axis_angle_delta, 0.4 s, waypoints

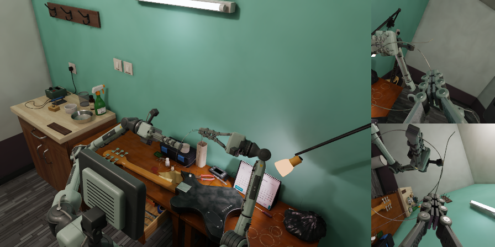R 577 -36 1227, -23 96 13, 49 -1 87, 0. L 435 -19 1231, 0 -100 0, -77 0 64, 0. Camera -167 -493 1788, 69 51 -52, 60 -80 3

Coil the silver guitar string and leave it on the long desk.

right position: 0.0 0.0 0.0
left gripper: 2.0
